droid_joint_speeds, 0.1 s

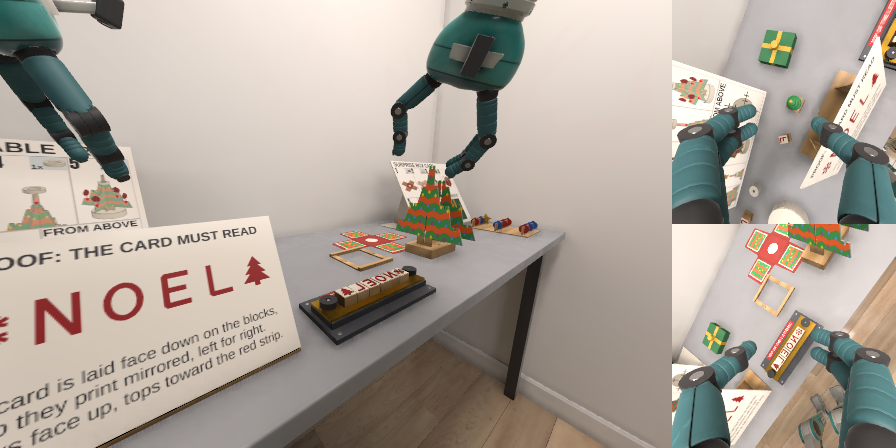R joints 91 82 -41 134 -104 91 16, 487 -218 236, 56 3 -83, -45 -83 -33, 61, tips 0 -40 146, 12 38 147, -12 38 147. L joints 122 82 -77 131 -97 77 -58, 488 175 228, 49 -7 -87, -66 -69 -31, 60, tips 0 39 146, 12 -38 147, -12 -38 147. Torso joints 404. Base. Camera 190 -20 205, 96 -21 -21, -21 -98 0

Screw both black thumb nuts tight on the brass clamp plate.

[-0.01, 0.00, 0.00, -0.01, 0.00, -0.01, -0.01, 0.52, 0.000, 0.000, 0.000, 0.000, 0.000, 0.000, 0.000, 0.000, 0.000, -0.11, 0.34, 0.02, 0.15, -0.15, -0.04, -0.21, 0.52, 0.000, 0.000, 0.000, 0.000, 0.000, 0.000, 0.000, 0.000, 0.000, 0.000, 0.000, 0.000, 0.00]
